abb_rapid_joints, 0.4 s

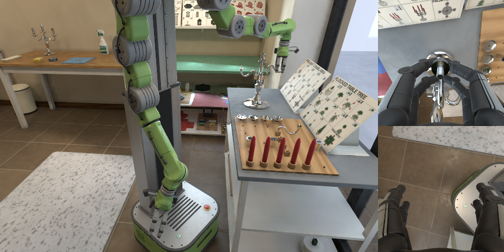R joints 3 -18 15 42 137 63 41, 171 -288 570, -20 -34 -92, -75 66 -8, 126, tips 18 -74 147, 18 74 147, -18 74 147, -18 -74 147. L joints 79 43 33 15 35 -109 72, 199 783 974, 0 1 -100, 43 -90 -1, 5, tips 19 10 146, 18 -11 146, -18 -10 146, -18 11 146. Torso joints 803. Base. Camera 701 -675 1379, -57 66 -49, 76 65 -1
T_ROB_R: MoveAbsJ [2.5,-18.1,15.4,42.0,137.2,62.9,40.5], vmax, fine, tool0;
T_ROB_R: g_MoveTo 126.1;
T_ROB_R: Set_thumb [18.4,-73.9,146.6];
T_ROB_R: Set_index [18.4,73.8,146.7];
T_ROB_R: Set_middle [-18.4,73.7,146.7];
T_ROB_R: Set_ring [-18.4,-73.7,146.7];
T_ROB_L: MoveAbsJ [78.6,42.8,32.9,15.2,35.4,-109.4,72.0], vmax, fine, tool0;
T_ROB_L: g_MoveTo 5.1;
T_ROB_L: Set_thumb [18.7,9.7,145.8];
T_ROB_L: Set_index [18.4,-11.4,146.0];
T_ROB_L: Set_middle [-18.4,-10.4,145.8];
T_ROB_L: Set_ring [-18.4,10.8,146.3];
Set_torso [803.0];
Set_base [0.0,0.0,0.0];

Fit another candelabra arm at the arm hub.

T_ROB_R: MoveAbsJ [2.6,-18.9,16.5,42.0,137.3,63.2,40.2], vmax, fine, tool0;
T_ROB_R: Set_thumb [18.4,-73.8,146.7];
T_ROB_R: Set_index [18.4,73.6,146.7];
T_ROB_R: Set_middle [-18.4,73.6,146.7];
T_ROB_R: Set_ring [-18.4,-73.6,146.7];
T_ROB_L: MoveAbsJ [79.8,42.1,30.8,18.2,35.7,-109.5,69.7], vmax, fine, tool0;
T_ROB_L: g_MoveTo 0.0;
T_ROB_L: Set_thumb [18.4,-13.2,132.5];
T_ROB_L: Set_index [18.4,24.0,124.5];
T_ROB_L: Set_middle [-18.4,23.4,123.0];
T_ROB_L: Set_ring [-18.4,-25.1,124.3];
Set_torso [801.5];
Set_base [0.0,0.1,0.0];
